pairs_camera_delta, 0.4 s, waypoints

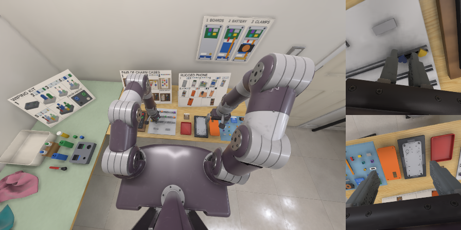R 264 45 728, 0 48 87, -100 -5 3, 94. L -148 48 967, 0 48 88, -80 -52 28, 23. Base. Camera 1709, 0 -48 -88

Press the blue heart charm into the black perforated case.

R: position x=+0 y=+0 z=+0 | L: position x=+1 y=+4 z=+9 rotation rx=+0.1 ry=+0.0 rz=+0.0 | base forward=+0 left=+0 turn_left=+0.0
